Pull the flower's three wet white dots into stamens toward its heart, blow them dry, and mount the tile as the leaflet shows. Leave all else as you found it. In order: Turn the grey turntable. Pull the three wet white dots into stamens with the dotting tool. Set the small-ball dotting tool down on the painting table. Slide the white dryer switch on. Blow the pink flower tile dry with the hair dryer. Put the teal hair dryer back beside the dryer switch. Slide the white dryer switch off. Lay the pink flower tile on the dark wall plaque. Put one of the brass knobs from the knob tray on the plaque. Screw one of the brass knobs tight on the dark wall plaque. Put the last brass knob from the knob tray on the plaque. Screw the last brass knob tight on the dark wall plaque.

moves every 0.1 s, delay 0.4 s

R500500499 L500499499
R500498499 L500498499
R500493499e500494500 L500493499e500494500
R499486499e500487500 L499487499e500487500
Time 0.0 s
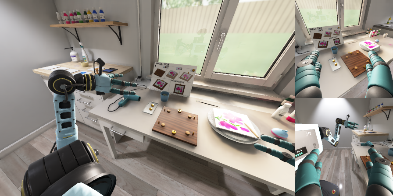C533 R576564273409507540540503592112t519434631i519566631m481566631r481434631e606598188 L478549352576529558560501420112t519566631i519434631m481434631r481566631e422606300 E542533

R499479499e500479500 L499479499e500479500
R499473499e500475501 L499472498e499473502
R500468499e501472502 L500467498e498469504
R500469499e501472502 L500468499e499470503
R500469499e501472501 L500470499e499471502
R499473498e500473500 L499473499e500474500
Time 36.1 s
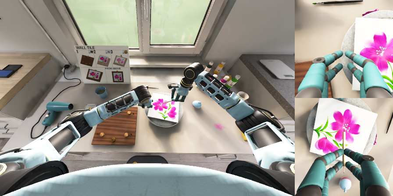C555 R548631339484599499492500600000t519493630i519507630m481511631r481490631e600587279 L499645340507594533598500482004t519510631i519490631m481490631r481518634e429599284 E500555

R543512444498500516500 L435490490498497501500r500498499e449494481
R540515447498500515500 L429497488498497500500r500499499e445493473
R533524457499500511500 L427500487498497500500e444489468
R524534470499500508500 L427502487498497501500e446484465
R514542483 L427502488497496501500e448480463
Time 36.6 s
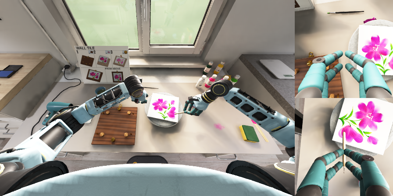C555 R564633317463593497491500600000t519493630i519507630m481511631r481490631e620577255 L487627336505594533599500484004t519510631i519490631m481490631r481511632e420593283 E500555

R506543492 L428502488e451475462
R502537497e494529501 L428502488497497501500e453469460
R500530498 L428501487498497501500
R500521498 L428501487498497501500
R499515498 L428501487498497500500
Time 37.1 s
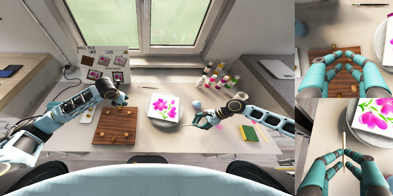C555 R576651301450587496492500600000t519493630i519507630m481511631r481490631e628566241 L459634331505595531599499488004t519510631i519490631m481490631r481510631e398595270 E500555

L429501488498497500500
L429501488498496500500
L429501488498497501500
L429500488498497501500
L429500487498497501500
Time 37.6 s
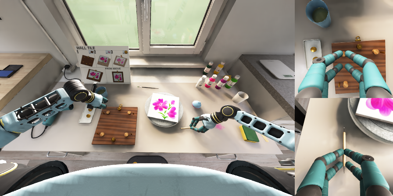C555 R576662301450587496492500600000t519493630i519507630m481511631r481490631e626575241 L429635326503596528600499492004t519510631i519490631m481490631r481510631e380580253 E500555

L429500487498497501500
L430501487498497501500
L433501488498497500500
L445500490499497500500
L459500492
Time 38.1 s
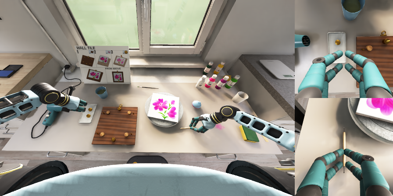C555 R576663301450587496492500600000t519493630i519507630m481511631r481490631e626576241 L400636321502597525600499496004t519510631i519490631m481490631r481510631e374557241 E500555

L476500495
hold
hold
hold
L500499499
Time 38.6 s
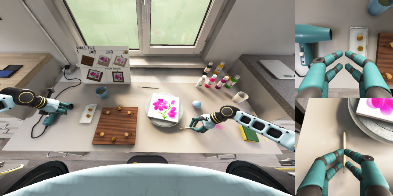C555 R576663301451587496492500600000t519493630i519507630m481511631r481490631e626576241 L376636317501597524600499500004t519510631i519490631m481490631r481510631e375546237 E500555

hold
hold
hold
R501501500
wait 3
Rt500501500i500498499m500497499r500504499 L495500498t500512500i500488500m500488500r500512500
Rt500496501i500504500m500501500r500499500 L488501497499499500500t500522500i500477500m500477500r500523500
R501500499t500491501i500509501m500506500r500494500 L481502496t500520500
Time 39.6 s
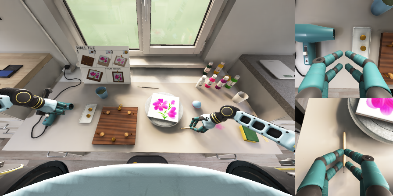C555 R576663301451587496492500600000t519493630i519507630m481510631r481490631e626576241 L374636317500597523600500500004t519510631i519490631m481490631r481510631e375545237 E500555

R501499499t500490500i500511500m500507500r500492500 L478502495
R501490499i500508500m500507500r500492500 L477502495500499501500
R500480499t500496500r500494500 L476502495500498501500
R500468499r500498500 L476502495t500501500
R500461500 L476503495499499500500
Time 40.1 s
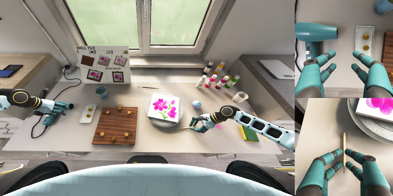C555 R576663301451587496492500600008t519487631i519512631m481513630r481487631e626576241 L370637316501597523600499501043t519530631i519471632m481470632r481530631e375545237 E500555

R499456503500501500500m500500501r500501500 L476502495499499500500
R497454509500504500500 L476502495
R493455522500509500500m500499500 L476502495
R489459536499514499500i500500501 L476502495499499501500
R485466548499518499500 L476502495
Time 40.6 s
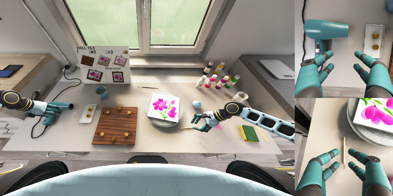C555 R576652301451587496492500600020t519482631i519518630m481519631r481481631e628568241 L360638314500598522600500502050t519533631i519467631m481467631r481533631e374546237 E500555

R483472554500520499500 L477503495499498501500
R485478548501518499500 L479502496
R488484536501514499500 L481502496
R493491520500508499500 L487501497
R497496509 L494500497
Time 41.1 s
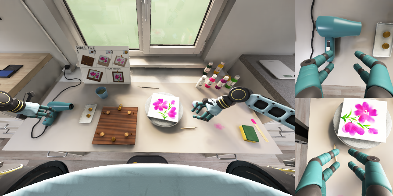C555 R573635314452588503509501600020t519482631i519518631m481518631r481482631e628566243 L350639313499598521600500504050t519533631i519467631m481467631r481533631e374549238 E500555

hold
hold
hold
hold
hold
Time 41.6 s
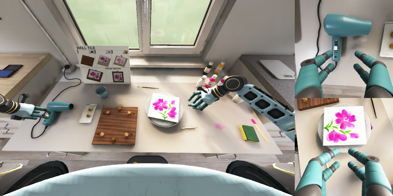C555 R569630326455588510524501597020t519482631i519518631m481518631r481482631e624578250 L344640311499598520600500505050t519533631i519467631m481467631r481533631e374552238 E500555

hold
L501499499
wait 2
L502507500500501500500
L502515501500502500500
L503524502500504500500
L503528502501504500500
L502525501
L502519500500502500500
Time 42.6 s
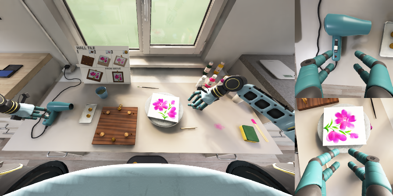C555 R569630326454588511524501597020t519482631i519518631m481518631r481482631e624578250 L344640311499598520600500505050t519533631i519467631m481467631r481533631e374552238 E500555

L501513499500501500500
L501510499
L500506499
L501504500
L501504501
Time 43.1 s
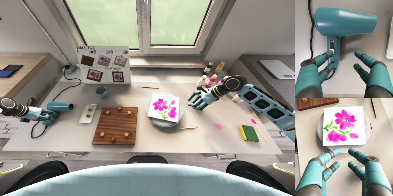C555 R569630326454588511524501597020t519482631i519518631m481518631r481482631e624578250 L344651312500598521600500500050t519533631i519467631m481467631r481533631e374559241 E500555

L500504503
L500504505
L501503507i500499501
L501503508i500498501
L501503508
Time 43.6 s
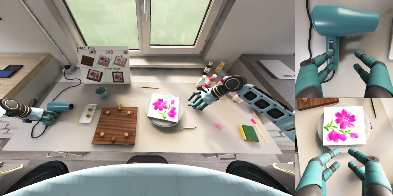C555 R567624328454588510523501597020t519482631i519518631m481518631r481482631e623572253 L343646312499598521600501501049t519533631i519467631m481467631r481533631e374555241 E500555

L500503506
L500503504
L500500502i500498501
L500497501
L500492500
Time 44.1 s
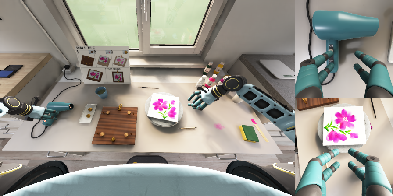C555 R568630326454588511524501597020t519482631i519518631m481518631r481482631e623579250 L344652316499598521600501500049t519533631i519468631m481467631r481533631e374564243 E500555

L498487500501500499500
L490485500505500500500
L482487500510500500500i500501500
L478491500511500500500
L480495501510500500500
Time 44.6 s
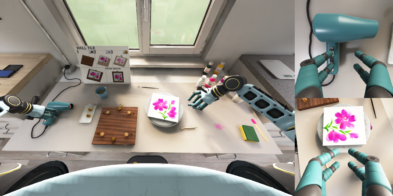C555 R568630326454588511524501597020t519482631i519518631m481518631r481482631e624579250 L344652317500598521600500500051t519533631i519466631m481467631r481533631e375565243 E500555

L487497500507500500500
hold
L498498499
hold
hold
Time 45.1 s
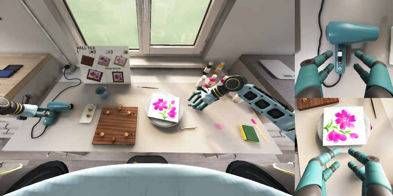C555 R568630326454588511524501597020t519482631i519518631m481518631r481482631e624578250 L338647318500595531600500500050t519533631i519466632m481467631r481533631e374562242 E500555

hold
L501509499
L500519499
L500529498
L500532498500501500500
L500529499
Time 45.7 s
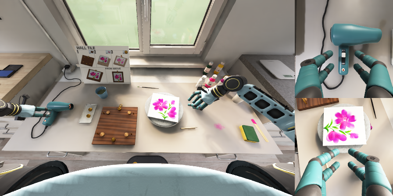C555 R569630326454588511524501597020t519482631i519518631m481518631r481482631e624578250 L336647318500594534600500500050t519533631i519466632m481467631r481533631e374562242 E500555

L501522499
L501513499500500501500
hold
hold
hold
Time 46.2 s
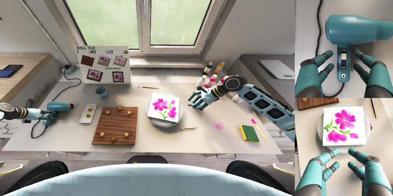C555 R569630326454588511524501597020t519482631i519518631m481518631r481482631e624578250 L336658318501594534600499499050t519533631i519466632m481467631r481533631e376570244 E500555

hold
Lt500495500i500505500m500505500r500495500
hold
Lt500495500i500505500m500506500r500495500
Lt500495500i500506500m500506500r500495500
Lt500495500i500506500m500506500r500495500
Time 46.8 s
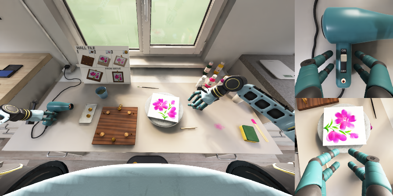C555 R569630326454588511524501597020t519482631i519518631m481518631r481482631e624578250 L336661318500594534600500499050t519533631i519466632m481467631r481533631e377573245 E500555

Lt500495500i500506500m500506500r500495500
Lt500495500i500506500m500506500r500495500
Lt500496499i500507498m500507498r500494499
Lt500487496i500520493m500520493r500481494
Lt500480492i500531486m500531486r500470487
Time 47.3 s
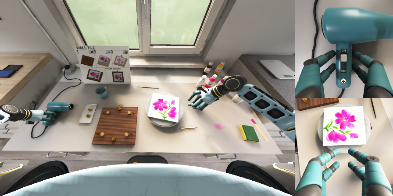C555 R569630326454588511524501597020t519482631i519518631m481518631r481482631e624578250 L336661318500594534600500499035t519525631i519474632m481474632r481526631e377573245 E500555

Lt500477490i500534483m500534483r500466484
hold
hold
Lm500533484
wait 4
L500498499
hold
hold
hold
Rt500494500i500506499m500506500r500494500 L502488499
Rt500482500i500518499m500518500r500482500 L504476500
Rt500476500i500524500m500524500r500476500 L506462500
Rt500482500r500481500 L508452500
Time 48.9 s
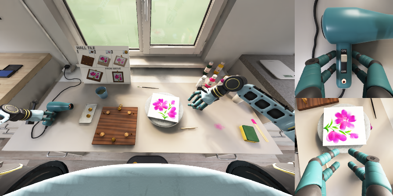C555 R569630326454588511524501597020t519482631i519518631m481518631r481482631e624578250 L336661318500594534600500499029t519523631i519477631m481477631r481523631e377573245 E500555

L510446499
Rm500505500 L512444500
L517446501501501500500
L524449502502501501500e502458485
L535455503504502502500
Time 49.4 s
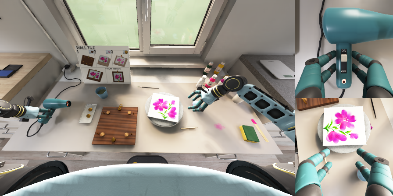C555 R569630326455588511524501597065t519458631i519540631m481540631r481460631e624578250 L338650318500594534600501499029t519523631i519477631m481477631r481523631e375564242 E500555

L545462504505503504500
L555472505506503505500
L561481506506504505500
L565488507507504505500
L566491507507505506500
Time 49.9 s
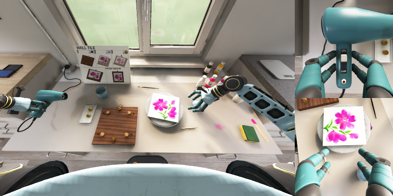C555 R569630326455588511524501597069t519457631i519542631m481543631r481457631e624578250 L347629319498593536600503498029t519523631i519477631m481477631r481523631e375546236 E500555

L567493507507505506500
L567493506507505506500
L567494506507505505500
L566494506508505506500
L565495507509505506500
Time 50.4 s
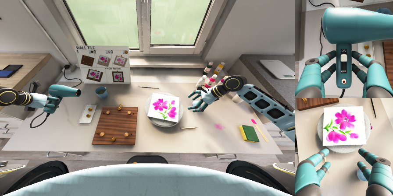C555 R569630326455588511524501597069t519457631i519542631m481543631r481457631e624578250 L371623322491590543599513493029t519523631i519477631m481477631r481523631e378531234 E500555

L565496508509505507500
L565498508509505507500
L565499508509505508500
L564501507510505508500
L564502507510505508500e521613520
